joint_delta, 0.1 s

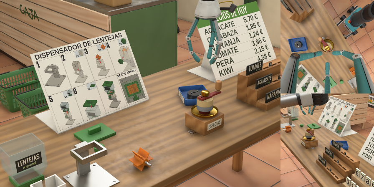R joints 107 34 -83 93 -80 103 133, 518 -79 264, 0 0 -100, -29 96 0, 39, tips 0 -26 199, 23 13 200, -22 14 199. Torso joints 291. Camera -355 1088 818, 65 -63 -43, -71 -71 -3

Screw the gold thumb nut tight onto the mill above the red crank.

R502498501496501503499501t500500500i500500500m500500500
